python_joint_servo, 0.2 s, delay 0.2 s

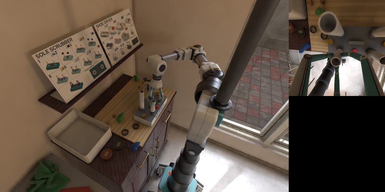R joints 74 67 -75 128 -89 85 0, 347 -172 187, 0 19 -98, -50 -85 -17, 25, tips 0 -18 197, 17 10 198, -17 10 199. Torso joints 493. Base. Camera 44 551 1019, 33 -64 -69, -89 -46 0
arm.servo_j([1.298, 1.171, -1.302, 2.231, -1.556, 1.482, -0.004])
arm.gripper.move(0.025)
arm.move_thumb(0.000, -0.018, 0.197)
arm.move_index(0.017, 0.010, 0.198)
arm.move_middle(-0.017, 0.010, 0.199)
torso.move(0.493)
base.move(0.000, 0.000, 0.000)

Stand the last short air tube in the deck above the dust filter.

arm.servo_j([1.294, 1.141, -1.316, 2.216, -1.576, 1.502, 0.012])
arm.gripper.move(0.021)
arm.move_thumb(0.000, 0.007, 0.189)
arm.move_index(-0.020, -0.009, 0.181)
arm.move_middle(0.021, -0.010, 0.181)
